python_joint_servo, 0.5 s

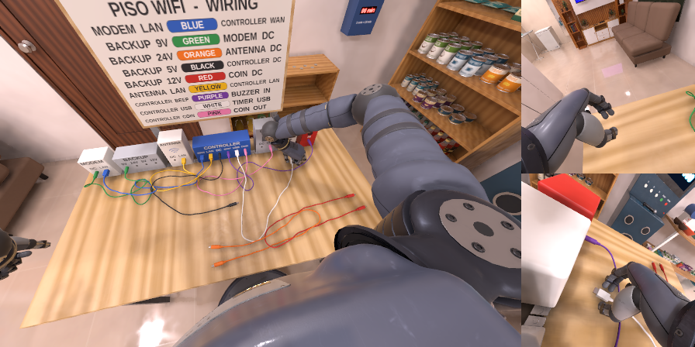R joints 84 41 -120 81 -105 90 -14, 509 -384 15, 7 -4 -100, -48 -88 1, 27, tips 15 26 124, 24 68 125, 6 67 125, -10 40 66, -22 39 59. L joints 91 81 -106 130 -139 94 -36, 444 419 174, 35 -4 -93, -11 -99 0, 22, tips 14 -28 124, 23 -65 125, 7 -66 125, -10 -40 66, -22 -39 59. Torso joints 719. Base. Head -26 54. Camera 115 -32 621, 52 -25 -81, -44 -90 0
right.servo_j([1.467, 0.721, -2.102, 1.420, -1.837, 1.570, -0.240])
right.gripper.move(0.027)
right.move_thumb(0.015, 0.026, 0.124)
right.move_index(0.024, 0.068, 0.125)
right.move_middle(0.006, 0.067, 0.125)
right.move_ring(-0.010, 0.040, 0.066)
right.move_little(-0.022, 0.039, 0.059)
left.servo_j([1.595, 1.406, -1.854, 2.277, -2.419, 1.638, -0.626])
left.gripper.move(0.022)
left.move_thumb(0.014, -0.028, 0.124)
left.move_index(0.023, -0.065, 0.125)
left.move_middle(0.007, -0.066, 0.125)
left.move_ring(-0.010, -0.040, 0.066)
left.move_little(-0.022, -0.039, 0.059)
torso.move(0.719)
base.move(0.000, 0.000, 0.000)
head.move(-0.452, 0.948)

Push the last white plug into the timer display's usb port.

right.servo_j([1.466, 0.721, -2.102, 1.420, -1.838, 1.566, -0.241])
right.gripper.move(0.010)
right.move_thumb(0.015, 0.034, 0.124)
right.move_index(0.024, 0.059, 0.125)
right.move_middle(0.006, 0.060, 0.125)
right.move_little(-0.021, 0.039, 0.059)
left.servo_j([1.596, 1.405, -1.853, 2.276, -2.418, 1.638, -0.626])
left.move_thumb(0.015, -0.028, 0.124)
left.move_little(-0.021, -0.039, 0.058)
